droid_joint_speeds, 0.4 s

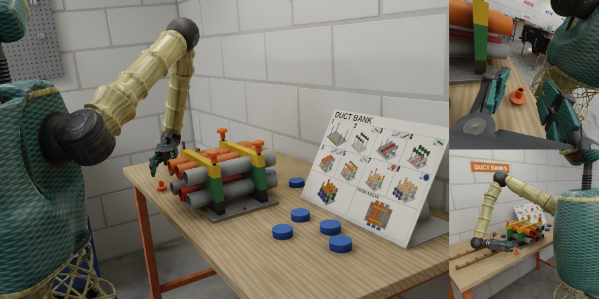R joints 124 18 19 111 -21 -97 19, 461 -237 73, -94 -21 -27, -22 98 0, 58. Torso joints 566. Base. Camera -927 -949 526, 92 30 -25, 29 -95 -10

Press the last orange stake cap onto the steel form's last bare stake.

[-0.08, 0.00, -0.04, 0.08, -0.05, 0.16, 0.01, 0.48, 0.000, 0.000, 0.000, 0.000]
